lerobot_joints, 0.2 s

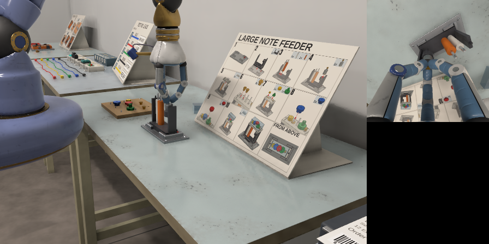R joints -33 34 -67 119 40 53 -86, 420 -140 110, 0 -1 -100, 87 49 0, 2, tips 0 -9 146, 8 5 146, -9 4 146. Torso joints 500. Base. Camera 10 -937 340, 47 82 -32, 87 -49 1
{"j1.pos": -32.9, "j2.pos": 34.4, "j3.pos": -67.5, "j4.pos": 119.0, "j5.pos": 40.1, "j6.pos": 53.5, "j7.pos": -86.4, "grip.pos": 2, "thumb_x.pos": 0.0, "thumb_y.pos": -8.7, "thumb_z.pos": 146.4, "index_x.pos": 7.7, "index_y.pos": 4.6, "index_z.pos": 146.3, "middle_x.pos": -8.6, "middle_y.pos": 4.2, "middle_z.pos": 145.8, "t1.pos": 499.6, "forward.pos": 0.0, "left.pos": 0.0, "turn_left.pos": 0.0}

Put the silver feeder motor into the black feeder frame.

{"j1.pos": -32.9, "j2.pos": 34.4, "j3.pos": -67.4, "j4.pos": 119.0, "j5.pos": 40.1, "j6.pos": 53.4, "j7.pos": -86.4, "grip.pos": 0, "thumb_x.pos": 0.0, "thumb_y.pos": -8.7, "thumb_z.pos": 146.5, "index_x.pos": 7.8, "index_y.pos": 4.6, "index_z.pos": 146.3, "middle_x.pos": -8.6, "middle_y.pos": 4.3, "middle_z.pos": 145.8, "t1.pos": 499.6, "forward.pos": 0.0, "left.pos": 0.0, "turn_left.pos": 0.0}
